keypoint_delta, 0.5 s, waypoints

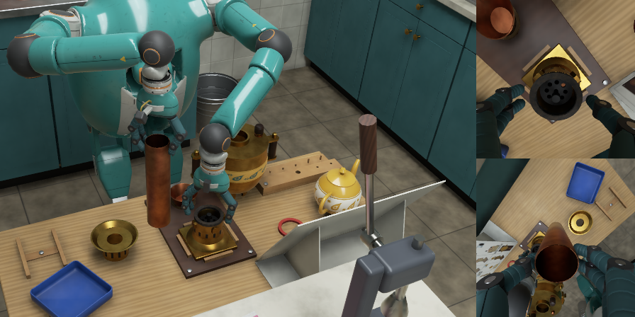R -118 792 1079, 1 100 0, -95 1 31, 46, tips 0 -31 145, 12 33 147, -12 31 146. L 1 1052 1156, -2 100 0, 95 2 -31, 88, tips 0 53 146, 12 -52 147, -12 -52 147. Base. Camera 1163, 4 60 80, 100 -7 0

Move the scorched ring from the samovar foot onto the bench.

R500498501485501503514501494t500527491i500476494m500477494 L502502500486500504514500496t500494500i500510500m500510500 B500500500
